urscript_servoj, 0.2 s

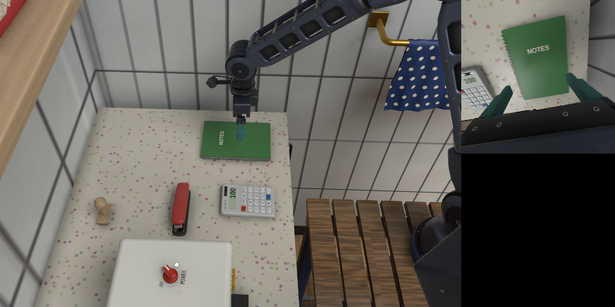R joints -28 30 39 110 -25 48 -11, 476 478 98, 0 1 -100, 100 2 0, 110. Camera -451 480 1042, 65 2 -76, 4 -100 1
servoj([-0.4866, 0.5209, 0.6884, 1.9276, -0.4374, 0.8395, -0.1833])
rq_move(1)

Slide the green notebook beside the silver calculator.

servoj([-0.4427, 0.4484, 0.7285, 1.9434, -0.3795, 0.8865, -0.2252])
